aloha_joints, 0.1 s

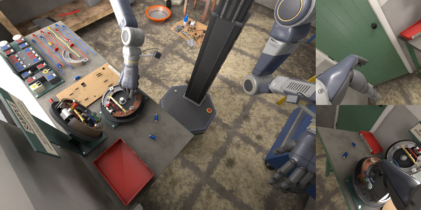R joints 59 80 -117 111 39 -42 53, 448 -165 61, 0 0 -100, 92 40 0, 9, tips 17 30 106, 18 65 107, 6 43 73, -10 41 63, -21 40 57. L joints 58 17 -12 114 39 -86 -32, 442 404 164, 29 0 -96, -96 0 -29, 96, tips 15 12 123, 21 -106 124, 4 -106 125, -13 -107 122, -28 -104 102. Torso joints 603. Base. Camera 700 138 640, -40 -27 -88, -59 81 2
[1.007, 0.297, -0.202, 1.981, 0.674, -1.500, -0.556, 1.00, 0.015, 0.012, 0.123, 0.021, -0.106, 0.124, 0.004, -0.106, 0.125, -0.013, -0.107, 0.122, -0.028, -0.104, 0.102, 1.035, 1.393, -2.045, 1.944, 0.676, -0.730, 0.923, 0.10, 0.017, 0.030, 0.106, 0.018, 0.065, 0.107, 0.006, 0.043, 0.073, -0.010, 0.041, 0.063, -0.021, 0.040, 0.057, 0.603, 0.000, 0.000, 0.000]

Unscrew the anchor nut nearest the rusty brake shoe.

[1.007, 0.297, -0.202, 1.981, 0.674, -1.499, -0.556, 1.00, 0.015, 0.012, 0.123, 0.021, -0.106, 0.124, 0.004, -0.106, 0.125, -0.013, -0.107, 0.122, -0.028, -0.104, 0.102, 1.036, 1.399, -2.041, 1.949, 0.682, -0.733, 0.923, 0.10, 0.017, 0.029, 0.106, 0.018, 0.064, 0.108, 0.006, 0.043, 0.074, -0.010, 0.041, 0.064, -0.021, 0.039, 0.059, 0.603, 0.000, 0.000, 0.000]
